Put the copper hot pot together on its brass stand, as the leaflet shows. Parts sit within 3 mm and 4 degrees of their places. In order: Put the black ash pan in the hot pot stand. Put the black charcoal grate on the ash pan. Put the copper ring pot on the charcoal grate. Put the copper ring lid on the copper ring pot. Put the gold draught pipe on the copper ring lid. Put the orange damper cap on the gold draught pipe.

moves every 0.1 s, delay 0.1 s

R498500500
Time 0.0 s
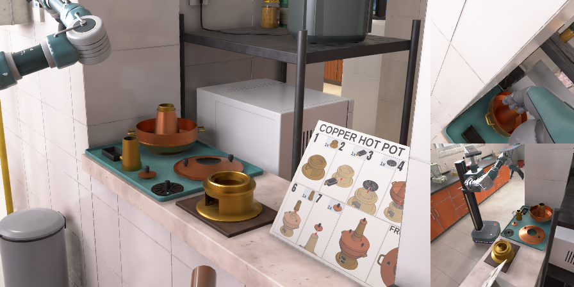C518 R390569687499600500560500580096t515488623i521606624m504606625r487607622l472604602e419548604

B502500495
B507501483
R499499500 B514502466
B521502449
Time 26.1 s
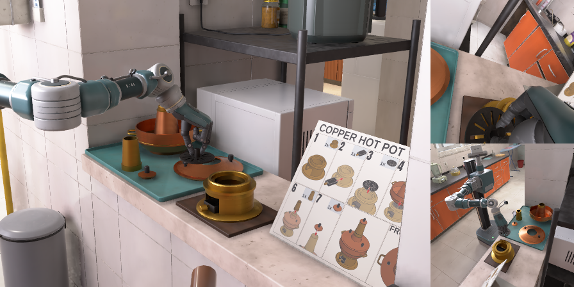C518 R492621601500600500599500510004t515533624i516558626m507545563r490542556l478542551e416572533

R541494468500501499500e503499504
R537503471e504501506
R530510477
R517514486
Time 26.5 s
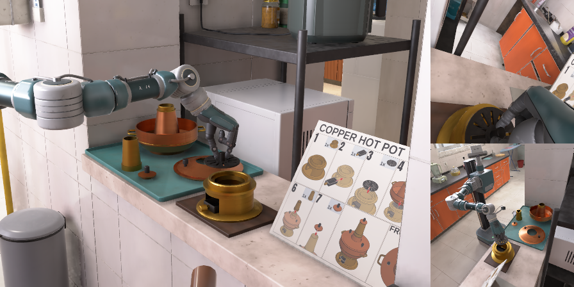C518 R507622589500600500600500510004t515533624i516558626m507545563r490543556l477542551e417572535

R506512495
R499507500
hold
hold
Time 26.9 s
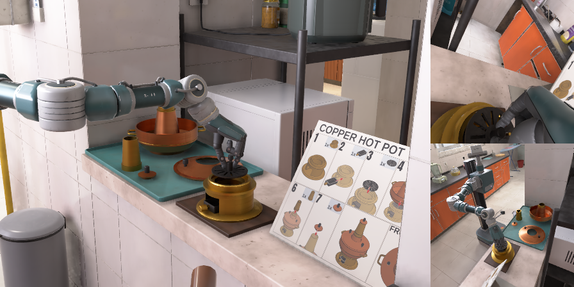C518 R509626587501600500600499509004t515533624i516558626m507545563r490543556l477542551e418573536

hold
R499499500
R499501501
R499503501
R499504501
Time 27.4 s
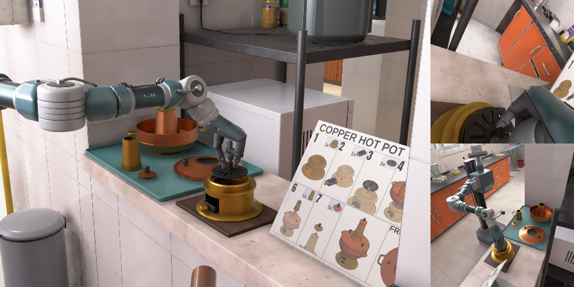C518 R509626587501600500600499509004t515533624i516558626m507545563r490543556l477542551e418574536

R499504501
R499504501
R498504501
R498504500
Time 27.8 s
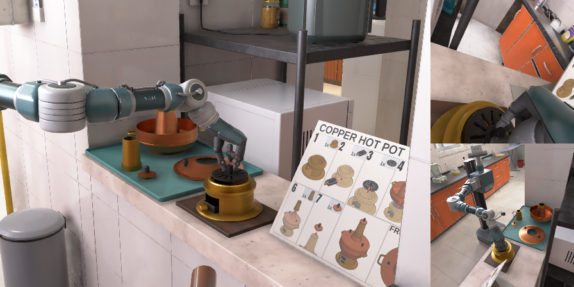C518 R509629587501600500600499509004t515533624i516558626m507545563r490543556l477542551e418574536

R498505500
R499505500
R499504501
R499503501
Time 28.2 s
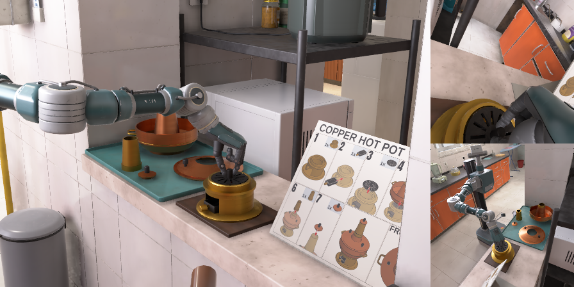C518 R509631587501600500600499509004t515533624i516558626m507545563r490543556l477542551e418575536

hold
R498500500
hold
hold
R499500500t501509498i501491497
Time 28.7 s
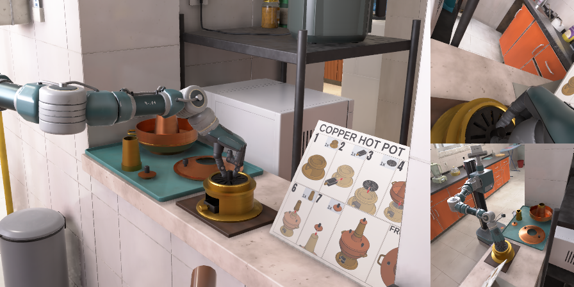C518 R509632587501600500600499509006t515531625i516559626m507545563r490543556l477542551e418575536

R499499500t500499500i500499500
Ri500501500
R499498500t500499500i500502500
R499493500t500499500i500502500
R499487500t500498500i499503500
R498482501501499500500t500492499i499509499m500499504r500500503l501499503
R497482504500497500500t500487499i499514499r500499504l500499503
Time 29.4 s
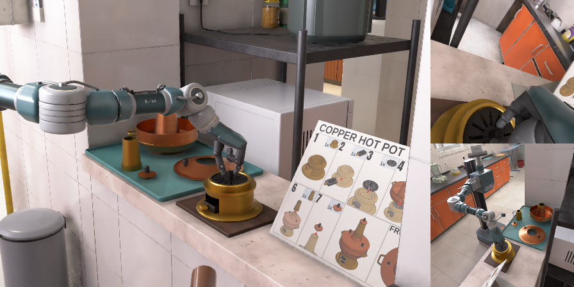C518 R509629587501600500600499509009t514529625i515561626m507545563r490543556l477542551e418574536

R493483513500494500500t501484500i500517500m500499508r500497504l501497504
R488484526500490500500t500483500i500518500m500500505r500498505l500499504
R482485540500488500500t500482500i500517500m500500506r500500504e506495507
R478486548500487500500t500482500i500518500m499500504r500500504l500500503e507494513
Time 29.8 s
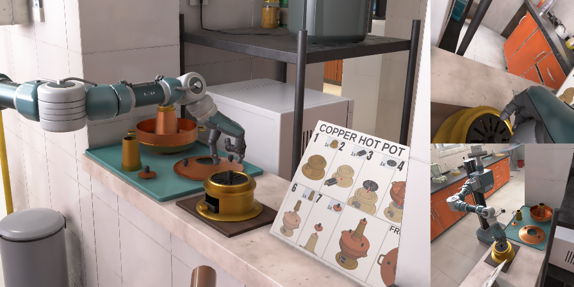C518 R506623594501600500598499519036t515511624i515582626m507544570r490540562l478540556e419573537

R476487553500487500500t500486500i500514500l501500502e509495515
R476488554500487500500t500493500r500500502e511496519
R476488554500488500500m500500501l501500501
R476489554500489500500r500500501l500500501
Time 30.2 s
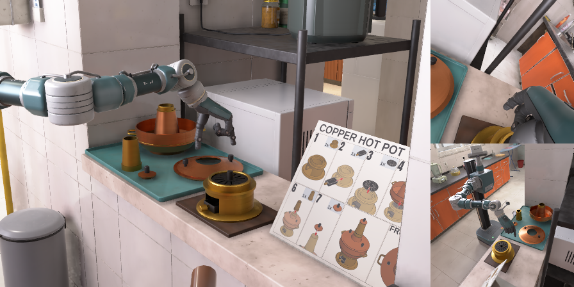C518 R498618615500600500593500536061t515495624i515598626m506544574r490540565l478540558e423571544

R476490554500489500500
R476491554500489500500l500499501
R476491554500489500500e511495529
R476491554500489500500
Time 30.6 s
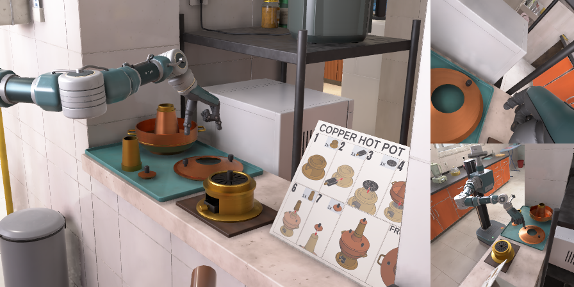C518 R489614637500600500587500550061t514495624i515598626m506544574r490540566l478539559e427570555

R476491554500489500500
R476492554500489500500
R476493554500489500500
R475493555500489500500e506496540
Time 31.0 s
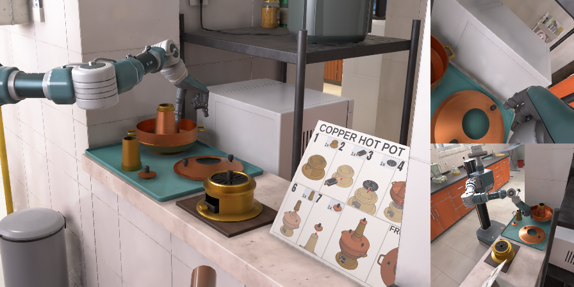C518 R481611659500600500578500563061t514495624i515598626m506544574r490540566l478539560e431568569

R475493554500489499500e504494540
R476493554500489499500e502495542
R476494554500489500500e500499544
R476494555500488500500e498500547
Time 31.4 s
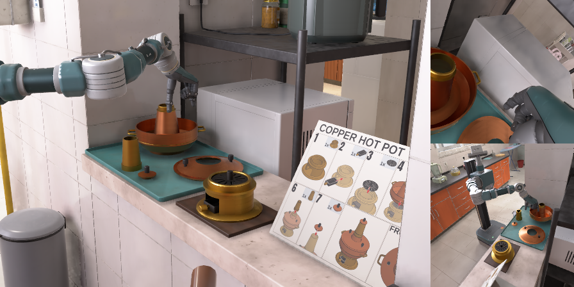C518 R472609681500600499567500574061t514495624i515598626m506544574r490540566l478539560e432566586

R475495555501487500500e495498545
R476496553501487499500e493501546
R478497549500487499500e490502544
R480498544500487500500
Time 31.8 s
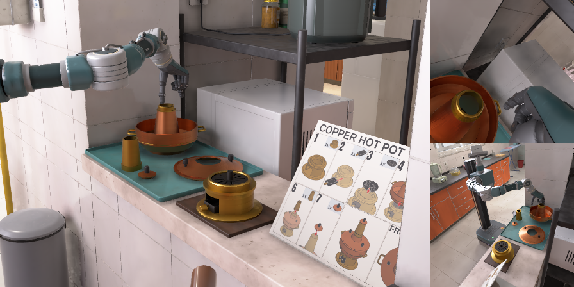C518 R463607702501600500553500585061t514495624i515598626m506544574r490540566l478539560e430566604

R486501530500490500500
R492502515501493500500
R497502504
hold
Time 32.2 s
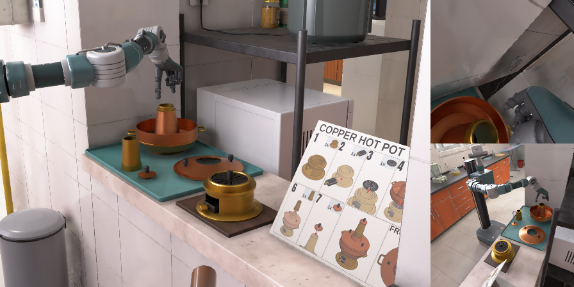C518 R459608713500600500541500591061t514495624i515598626m506544574r490540566l478539560e428567612

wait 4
R498500500
hold
hold
hold
Ri501500500
R498499500t501498500i503502500m500501512
Rt501495499i506505499m499514534
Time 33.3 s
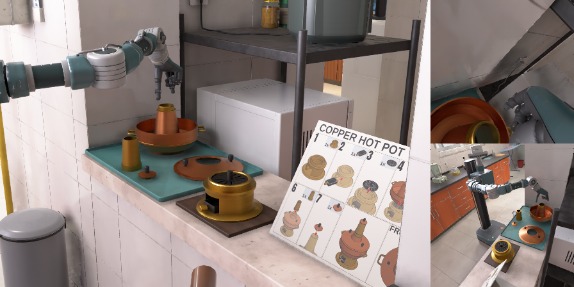C518 R459608713500600500541500591060t514495624i515598626m506544575r490540566l478539560e428568612

Rt500493499i507507499m499537547
Rt500494499i506506499m500557538
Rm501545518
Rm501527502
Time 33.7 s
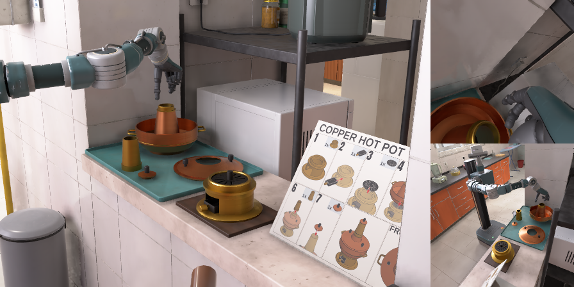C518 R458608713500600500542500591093t515488623i523606624m505587625r490540566l478539560e428567612

Rm501512499
hold
hold
hold
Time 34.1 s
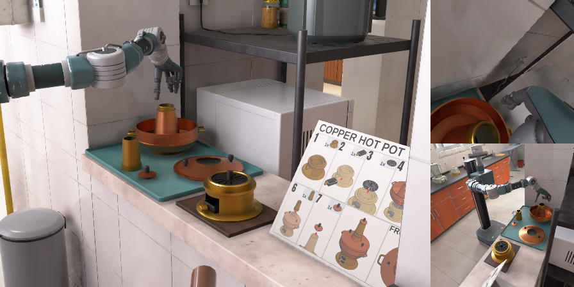C518 R458608713500600500542500591096t515488623i524605625m506606625r490540566l478539560e428567612

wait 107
R499500500t500503501i500499500m500499500
R499504500t500511501i500493500m500493500
R498509500t500515501i500488500m500488500
R498517501499500500500m500488500
R498522501t500504500i500497500m500495500
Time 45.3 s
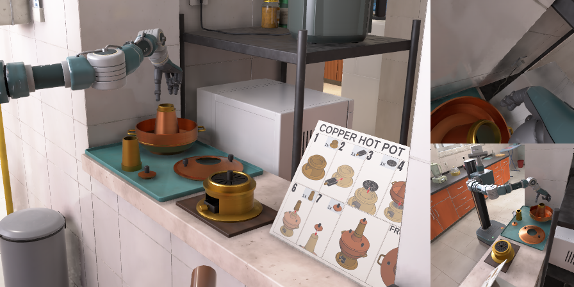C518 R458611713500600500542500591081t515500624i523594625m506597625r490540566l478539560e428569612

R499525501t500502500i500497500m500495500
R499524500
R499518500
R498513500
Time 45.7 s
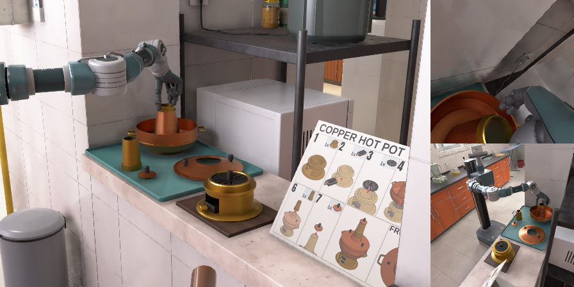C518 R458620713500600500541500591072t515503624i523590625m506591625r490540566l478539560e428574612

R499506500
hold
hold
R498500500
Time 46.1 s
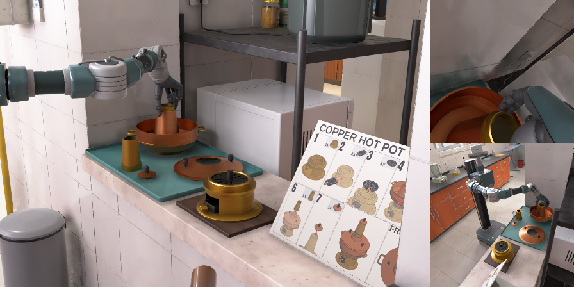C518 R458623713500600500542500591072t515503624i523590625m506590625r490540566l478539560e428575612

hold
Rt500505500i500494500m500495500
R499500500
Rt500505500i500494500m500495500
Rt500501500i500495500m500495500
Ri500495500m500495500
Ri501500500m500495500
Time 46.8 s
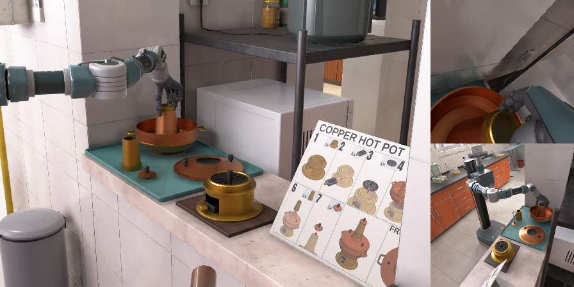C518 R458623713500600500542500591062t515506624i524583625m506583625r490540566l478539560e428575612

R498500500t500516499i500494500m500494499r500500499l501501499
Rt502533495i499486498m500488497r500500497l501500497
Rt503545490i498479497m500481495
Rt503542490r500500497l501500497
R499498500t503543488i498477496m500478494r500500497l501501497
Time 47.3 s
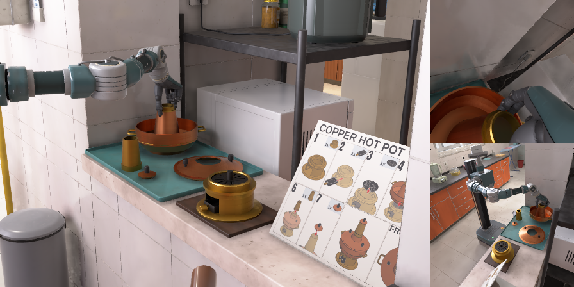C518 R458623713500600500542500591057t515510624i524582625m506583625r490540563l479539557e428575612

R499494500e500494502
R499489500r500500497l500500498
R499485500501501500500r500500497l500500498
R501480495501504500500
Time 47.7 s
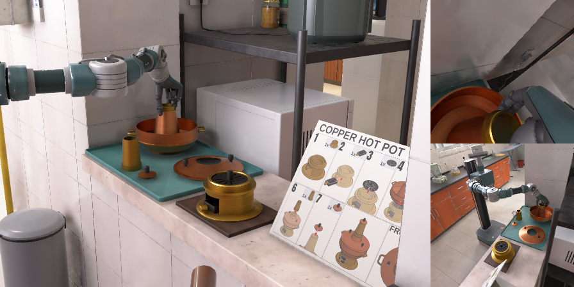C518 R459622713500600499542501591057t516511624i525582625m506583625r490540560l479540554e428574611

R504477486501507499500
R509473475500510499500r500501498l500501498
R513473464500512500500
R517473458500513500500
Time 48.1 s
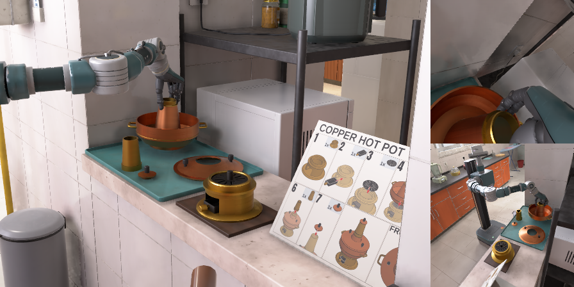C518 R462613704500600500553500585056t516511624i525582625m506583625r490541557l479541552e430569603

R518476454500512500500r499501499l500501499e506488463
R519476453500511500500e504487463
R518477453499511500500e502491463
R518479452499512500500t504542488r500502499e501494466
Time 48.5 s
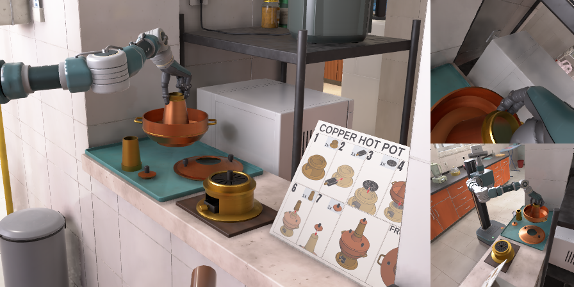C518 R470606685500600500566500575056t516511624i525582625m506583625r490541556l478542551e432565587

R519480453499511500500e499493466
R519480452500511500500e498493467
R519480452500511500500e496494466
R519480451500511500500e495496467
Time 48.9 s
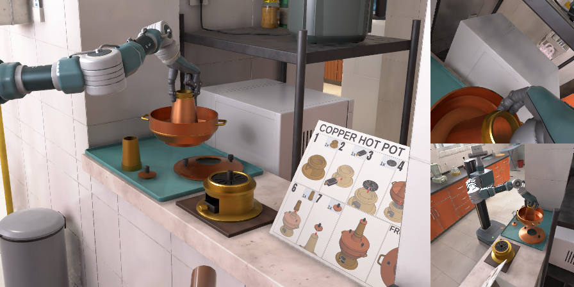C518 R477599666500600500577500564056t516511624i525582625m506583625r490543556l478542551e431563573

R519481451499510500500e494494470
R519482452499510500500e493495471
R519483452499511500500e493497474
R519483451500511499500e492499473
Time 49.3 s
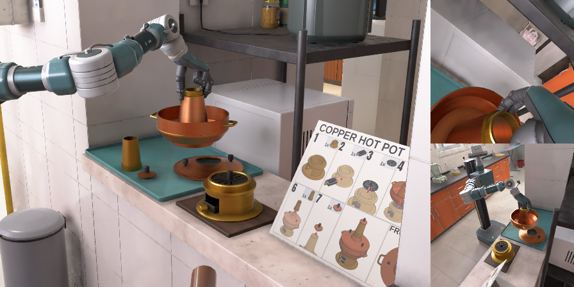C518 R485594646500600499586500552056t516511624i525582625m506583625r490543556l478542551e429561561

R519484451500511499500e491499474
R519485451500511500500e492499478
R520485451499511500500e492498481
R519486451499511500500e492498482
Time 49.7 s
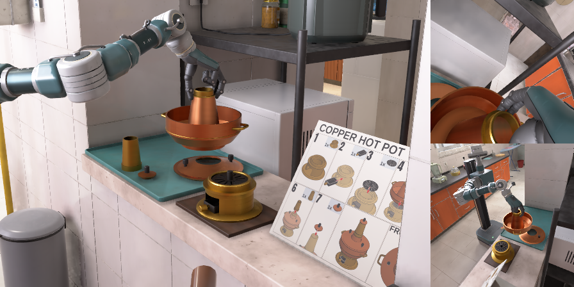C518 R494589626500600500592500538056t516511624i525582625m506583625r490543556l478542551e425561551

R519488450500511500500e491500481
R519490450500512500500e492500484
R520492450500513499500
R519496452499513499500
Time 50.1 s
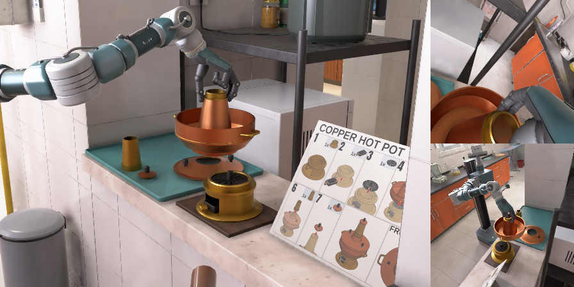C518 R502587605500600500597500522056t516511624i525582625m506583625r490543556l478542551e422561544

R518501453499513500500
R515508461500512500500
R511514472500511500500
R505515485500508499500
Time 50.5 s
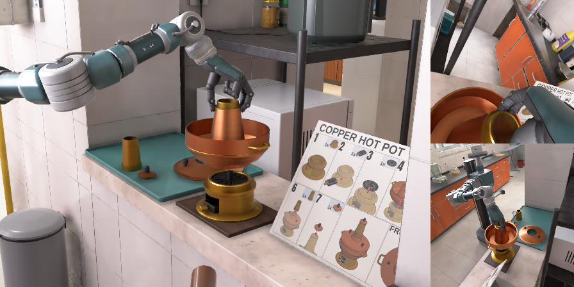C518 R508591589499600500600501506056t516511624i525582625m506583625r490543556l478542551e420563540

R501512494499505499500
R498505500
R498499501
R498496501500500500500
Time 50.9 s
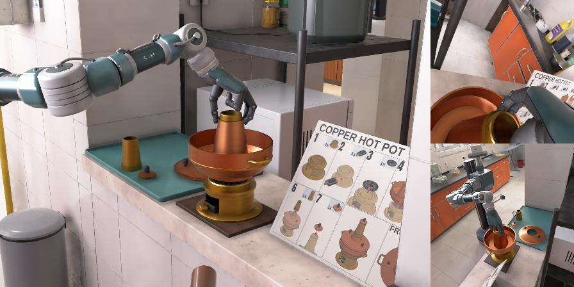C518 R509596587500600499600500501056t516511624i525582625m506583625r490543556l478542551e419565539

hold
hold
hold
hold
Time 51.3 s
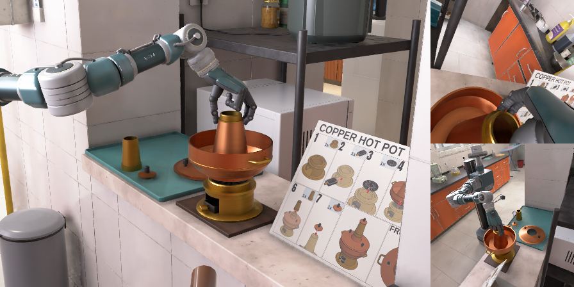C518 R509596587500600499600500501056t516511624i525582625m506583625r490543556l478542551e419565539

R498494501
hold
hold
Ri496477496
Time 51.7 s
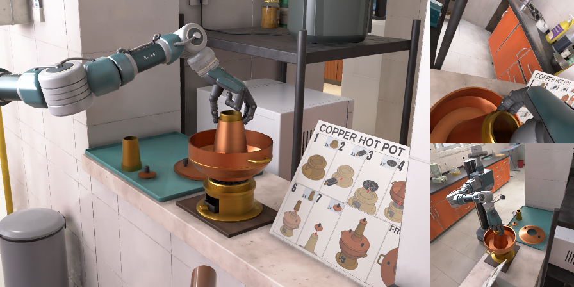C518 R509596587500600499600500501056t516511624i525582625m506583625r490543556l478542551e419565539

hold
hold
hold
R498497500
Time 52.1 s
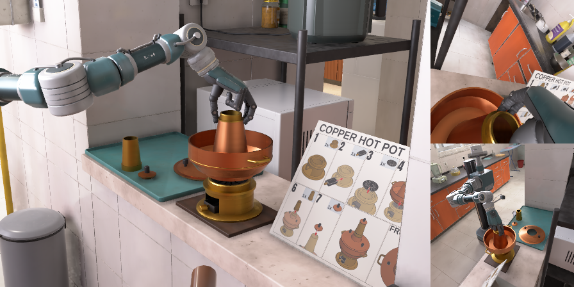C518 R509596587500600499600500501056t516511624i524582625m506583625r490543556l478542551e419565539

R498499500
R498501500
R498501500
R498501500
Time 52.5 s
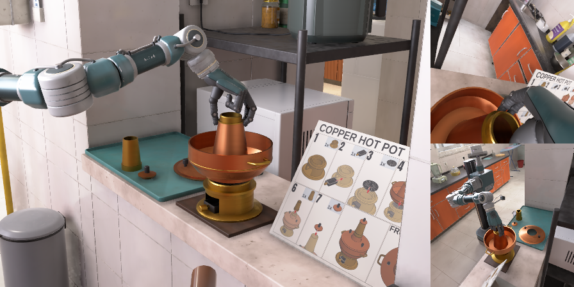C518 R509598587500600499600500501056t516511624i524582625m506583625r490543556l478542551e419565539

R498500501
R498501501e499498500
R498501501
R498501500
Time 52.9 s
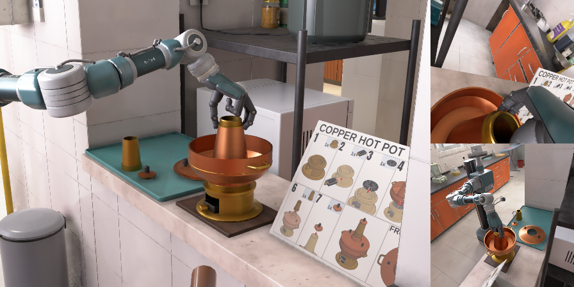C518 R509600587500600499600500501056t517511624i524582625m506583625r490543556l478542551e419565538

R498500500t502542488
R498501500
R498501500
R498501500
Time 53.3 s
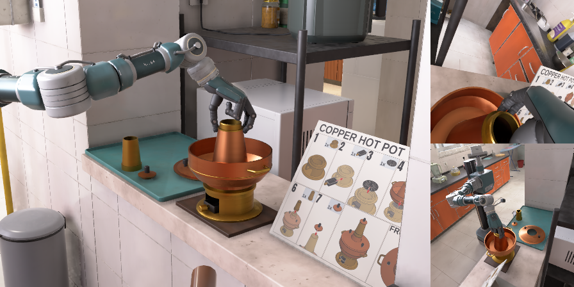C518 R509602587500600499600500501056t516511624i524582625m506583625r490543556l478542551e419566538

R498500500
R498499501
R498498501
R499498500
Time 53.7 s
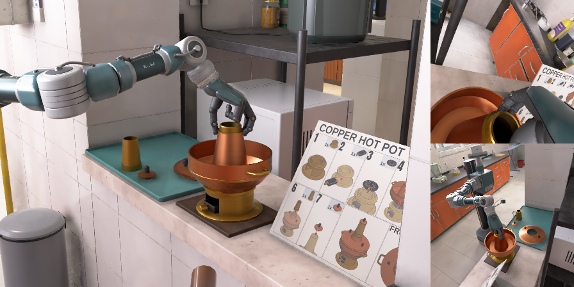C518 R509603588500600499600500501056t516511624i524582625m506583625r490543556l478542551e419566538

R499498500
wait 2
R499500500t500522497i498488499m501489498
Rt501500500i500499500m500499500
Rt500499500i500501500m500501500
Rt500499500i500502500m500502500
Rt500499500i500502500m500502500
